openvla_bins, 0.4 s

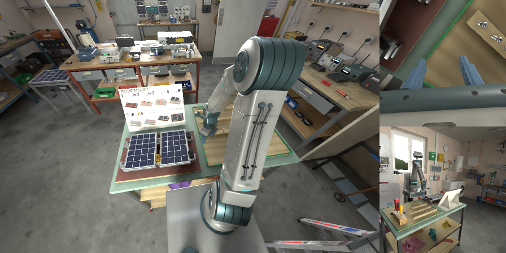R 102 71 761, -1 66 75, 61 -59 53, 56. Base. Camera 737, 0 -65 -76

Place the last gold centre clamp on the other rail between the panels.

212 106 155 129 167 175 131 128 128 128
